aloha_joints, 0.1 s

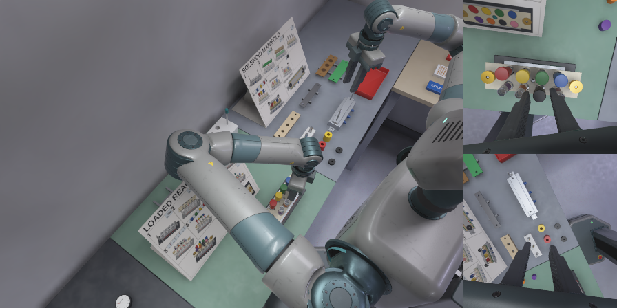R joints 89 80 -68 130 -77 106 -12, 403 -429 322, 0 0 -100, -89 46 0, 36. L joints 93 1 -109 129 -100 74 -27, 325 -59 124, 1 0 -100, 40 -92 1, 38. Torso joints 807. Base. Camera 153 405 1095, 38 -37 -85, -71 -70 -1
[1.621, 0.014, -1.897, 2.254, -1.752, 1.288, -0.469, 0.30, 1.550, 1.400, -1.186, 2.261, -1.338, 1.854, -0.205, 0.28, 0.807, 0.000, 0.000, 0.000]

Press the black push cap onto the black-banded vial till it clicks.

[1.623, 0.015, -1.895, 2.255, -1.746, 1.290, -0.472, 0.30, 1.550, 1.399, -1.186, 2.262, -1.338, 1.854, -0.204, 0.28, 0.807, 0.000, 0.000, 0.000]
